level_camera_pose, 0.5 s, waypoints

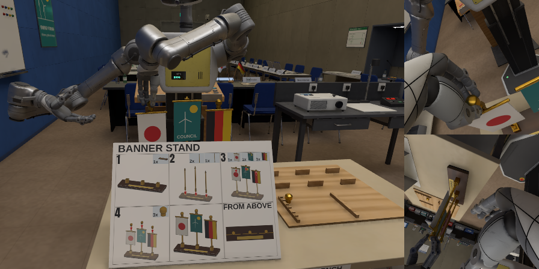R -440 216 1012, 94 -33 -8, 34 93 16, 104, tips 9 -10 133, 25 112 135, 7 113 135, -11 113 131. L -174 195 965, -1 100 0, 37 1 -93, 15, tips 16 -37 133, 26 -67 135, 6 -70 135, -11 -64 131. Base. Camera 509, 1 31 95, 100 -2 0
R390554503594467492534593516104t500500500i500500500m500500500r500500500 L456549491499600500537501407015t500500500i500500500m500500500r500500500 B500500500

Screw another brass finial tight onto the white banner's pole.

L456549491500600500472500404001t500493498i499504499m500503499r500501500
